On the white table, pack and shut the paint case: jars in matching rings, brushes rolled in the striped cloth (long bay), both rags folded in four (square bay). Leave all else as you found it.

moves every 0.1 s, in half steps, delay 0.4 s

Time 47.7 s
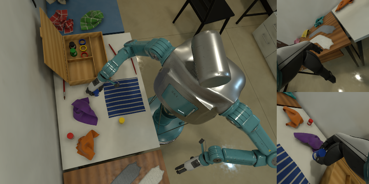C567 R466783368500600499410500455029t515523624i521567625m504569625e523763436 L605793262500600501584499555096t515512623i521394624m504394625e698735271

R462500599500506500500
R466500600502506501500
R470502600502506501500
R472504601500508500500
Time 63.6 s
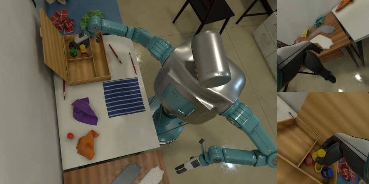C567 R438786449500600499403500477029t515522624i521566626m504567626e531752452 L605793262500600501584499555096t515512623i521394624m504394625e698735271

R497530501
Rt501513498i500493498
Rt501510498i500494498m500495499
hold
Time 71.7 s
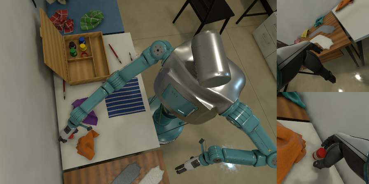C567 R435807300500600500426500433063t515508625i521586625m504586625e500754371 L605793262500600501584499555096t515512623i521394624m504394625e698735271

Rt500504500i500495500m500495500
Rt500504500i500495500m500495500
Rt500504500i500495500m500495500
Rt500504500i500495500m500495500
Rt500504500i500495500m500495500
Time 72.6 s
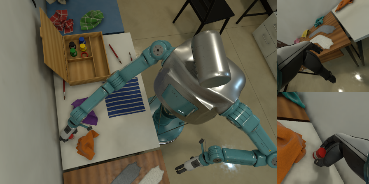C567 R435807300500600500426500433043t516517625i521575625m504575625e500754371 L605793262500600501584499555096t515512623i521394624m504394625e698735271

Rt499505500i500495500m500495500
Rt500503499i500498499m500499499
Rt501508498i500496499m501498499
Rt501514497i499493498m501497498
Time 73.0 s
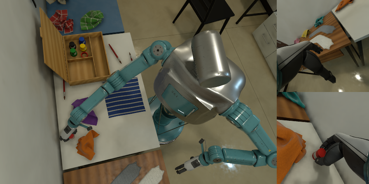C567 R435807300500600500426500433033t516521625i521569626m504569625e500754371 L605793262500600501584499555096t515512623i521394624m504394625e698735271

Rt501514497i499492498
Rt501514497i499491498m500495499
hold
hold
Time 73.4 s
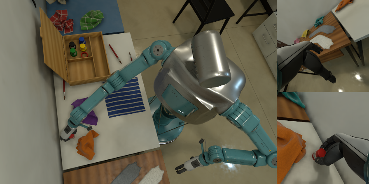C567 R435807300500600500426500433031t515522624i521568625m504568625e500754371 L605793262500600501584499555096t515512623i521394624m504394625e698735271

Rm500495498
hold
hold
R502476501
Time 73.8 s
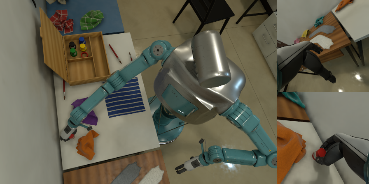C567 R435807300500600500426500433030t516523624i521568625m504568625e500754371 L605793262500600501584499555096t515512623i521394624m504394625e698735271

R503448503
R504424512
R508418524
R514432553501504498500
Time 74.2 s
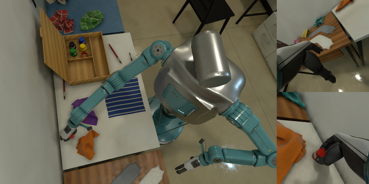C567 R436806300500600500426500433030t516523624i521568625m504568625e500754372 L605793262500600501584499555096t515512623i521394624m504394625e698735271

R517456579501508498500
R519476595501512498500
R520484598500514500500
R520490600500514500500
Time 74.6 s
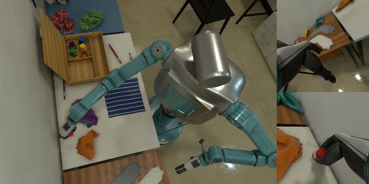C567 R437790305500600500425500433030t516523624i521568625m504568625e498755379 L605793261500600501584499555096t515512623i521394624m504394625e698735271

R519492602501514498500
R519494602501514498500
R520494600501512498500
R518496599501512498500
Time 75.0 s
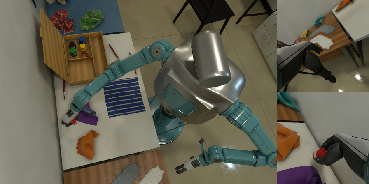C567 R441786323499600500420499440029t516523624i521567625m504568625e500760397 L605793262500600501584499555096t515512623i521394624m504394625e698735271

R517494601501512498500
R515494600502512501500
R512496601502512501500
R509498600501512498500
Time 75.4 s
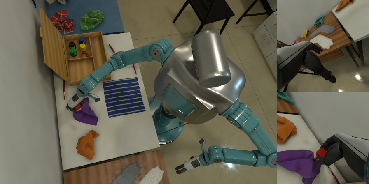C567 R445784344500600499415500447029t516523624i521567625m504568625e505761416 L605793262500600501584499555096t515512623i521394624m504394625e698735271

R506498601501512498500
R502498601500512500500
R498500600502510501500
R494502600503510499500
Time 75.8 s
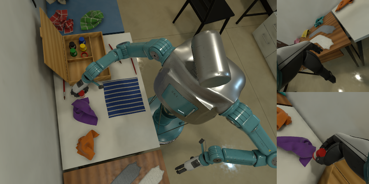C567 R449783367500600499410500456029t516523624i521567625m504568625e513760432 L605793262500600501584499555096t515512623i521394624m504394625e698735271

R489502601501510498500
R487504600500508500500
R485504599502508501500
R485504601502510501500
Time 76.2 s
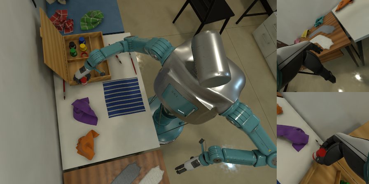C567 R448783389500600500407500463029t516523624i521567625m504568625e523759442 L605793262500600501584499555096t515512623i521394624m504394625e698735271

R485504601500510500500
R483504599500510500500
R483506599503510499500
R483512599503510499500
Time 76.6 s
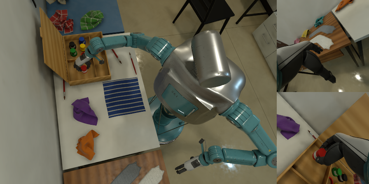C567 R445784410500600500405500469029t516523624i521567625m504568625e530757447 L605793262500600501584499555096t515512623i521394624m504394625e698735271

R483518594500510500500
R486540576
R488562553
R491566529
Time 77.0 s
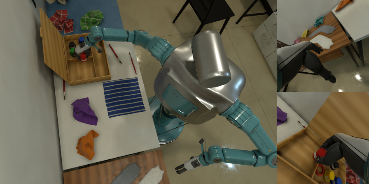C567 R442785431501600500403501476029t516523624i521567625m504568625e533755450 L605793262500600501584499555096t515512623i521394624m504394625e698735271

R494554510
R497530501
hold
hold
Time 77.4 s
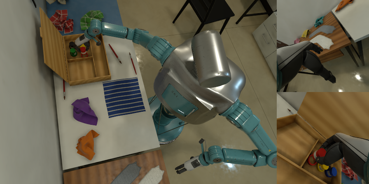C567 R439796443501600499402501478029t516523624i521567625m504568625e533756449 L605793262500600501584499555096t515512623i521394624m504394625e698735271

hold
R500500500
R503502499
R503506497
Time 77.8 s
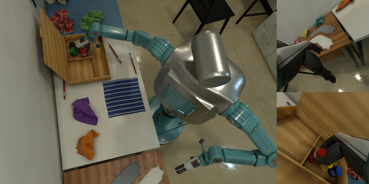C567 R439800443500600500402500478029t516523624i521567625m504568625e533757448 L605793262500600501584499555096t515512623i521394624m504394625e698735271

R505508498
R503510499
R502510501
R500510500
R500512500
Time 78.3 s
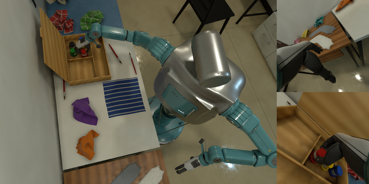C567 R440801443500600500402500478029t516523624i521567625m504568625e534757448 L605793262500600501584499555096t515512623i521394624m504394625e698735271

R501514498
R500512500
R500512500
R500510500
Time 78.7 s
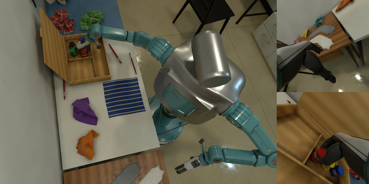C567 R440803443500600500402500478029t515523624i521568625m504568625e534758448 L605793262500600501584499555096t515512623i521394624m504394625e698735271

R500508500
R501508498
hold
R500500500
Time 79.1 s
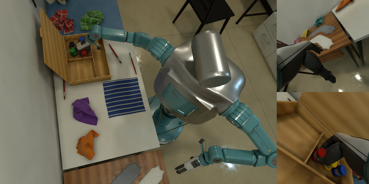C567 R440805443500600500402500478029t515523624i521567625m504568625e534759447 L605793262500600501584499555096t515512623i521394624m504394625e698735271

hold
hold
hold
hold
hold
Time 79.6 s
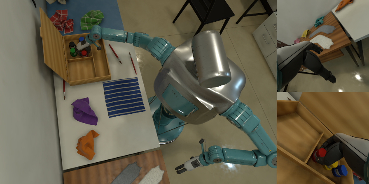C567 R440805443500600500402500478029t515523624i521567625m504567625e534759447 L605793262500600501584499555096t515512623i521394624m504394625e698735271

Rt501507499i500495499m500498500
Rt500501500i500499500m500499500
Rt500499500i500501500m500501500
Rt500499500i500502500m500502500
Rt500498500i500502500m500502500
Rt500498500i500503500m500503500
Rt500495500i500506500m500506500
Rt500497500
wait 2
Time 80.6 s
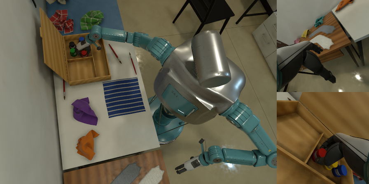C567 R440806443501600500402500478036t515520624i521571626m504571625e534759447 L605793262500600501584499555096t515512623i521394624m504394625e698735271

hold
hold
Rm501500500
hold
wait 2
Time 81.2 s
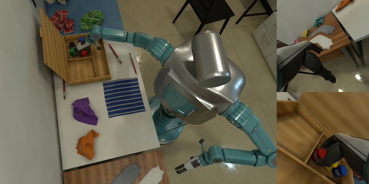C567 R440806443500600500402500478043t515517624i521575626m504576625e534759447 L605793262500600501584499555096t515512623i521394624m504394625e698735271

R503474499
R503446497
R504422491
R505414481
R507430449
R512456419
R513478400
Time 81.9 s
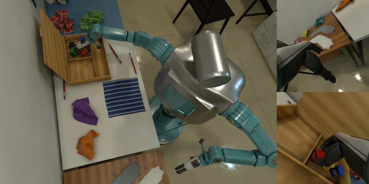C567 R440798442500600500402500478043t515517624i521575626m504576625e534756449 L605793262500600501584499555096t515512623i521394624m504394625e698735271

R512490395500498500500
R512498395
R512500395500498500500
R512500395
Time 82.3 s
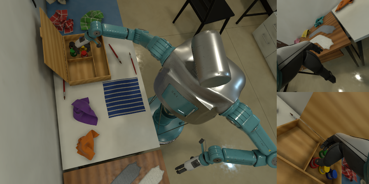C567 R442785427500600500402500478043t515517624i521575626m504576625e533756449 L605793262500600501584499555096t515512623i521394624m504394625e698735271

R512500395
R510500397500498500500
R508502396
R501504397
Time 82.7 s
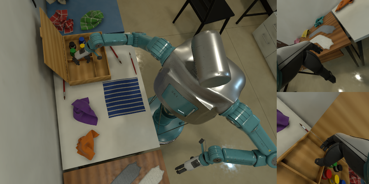C567 R445785408500600500403500477043t515517624i521575626m504576625e528759445 L605793262500600501584499555096t515512623i521394624m504394625e698735271

R489504399499498502500
R463510413
R439516429
R418520451
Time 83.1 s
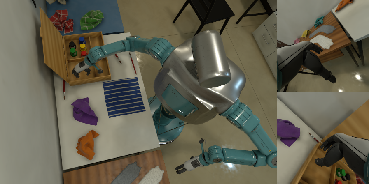C567 R446785384500600501403500477043t515517624i521575626m504576625e520761436 L605793262500600501584499555096t515512623i521394624m504394625e698735271

R407526469
R408540484
R419552494
R441554503
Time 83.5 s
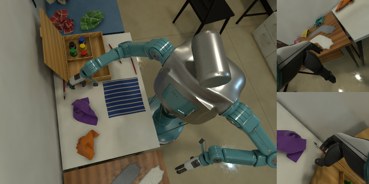C567 R437788369500600501403500476043t515517624i521575626m504576625e508760424 L605793262500600501584499555096t515512623i521394624m504394625e698735271

R463548507
R483530506
hold
hold
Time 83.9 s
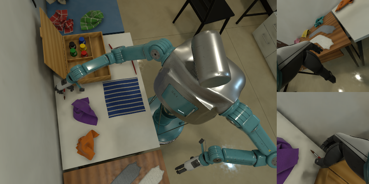C567 R420796366500600501403500476043t515517624i521575626m504576625e501758414 L604793262500600501584499555096t515512623i521394624m504394625e698735271

hold
R498512506498504499500t500505500i500494500m500495500
R496522511498508499500
R495528513498510499500t500505500i500494500m500495500
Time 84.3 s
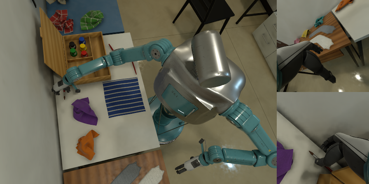C567 R416801367500600501403500476043t515517624i521575626m504576625e501758412 L605793262500600501584499555096t515512623i521394624m504394625e698735271

R495528513500508500500t500505500m500496500
R498530510500506500500t500503500i500497500m500499500
R500528504t501507499i500494499m500498500
R499518502t500501500i500499500
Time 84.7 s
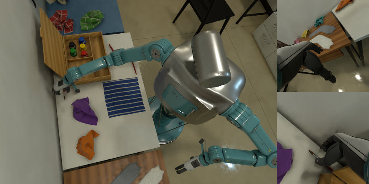C567 R415805368500600499402500480034t515522624i521570626m504571625e501759412 L605793262500600501584499555096t515512623i521394624m504394625e698735271

Ri500501500
hold
hold
R500502500
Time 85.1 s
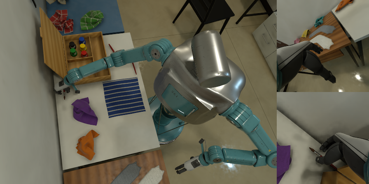C567 R415810370500600499401500483026t515526624i521566625m505569625e502760411 L605793262500600501584499555096t515512623i521394624m504394625e698735271

R500504500
R501506498
R501508498
R500508500
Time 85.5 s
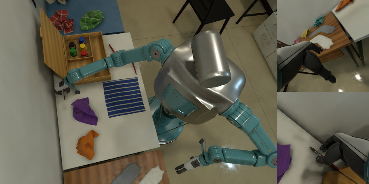C567 R415810370500600499402500483028t515525624i521568626m505568625e502760411 L605793262500600501584499555096t515512623i521394624m504394625e698735271

R500508500
R500508500
R500508500502500501500
R500508500
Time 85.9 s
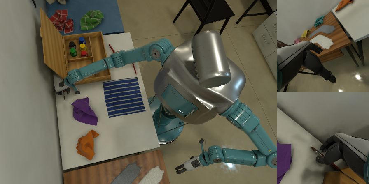C567 R415812370500600500402500483028t515525624i521568626m505568625e502760410 L605793262500600501584499555096t515512623i521394624m504394625e698735271

R500508500
R500500500
hold
hold
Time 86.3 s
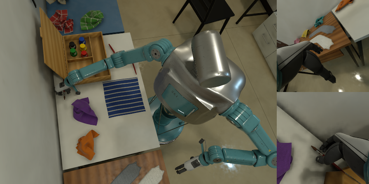C567 R415813370500600500402500483028t515525624i521568625m505568625e502761410 L605793262500600501584499555096t515512623i521394624m504394625e698735271

hold
hold
hold
Rt500504500i500496500m500497500
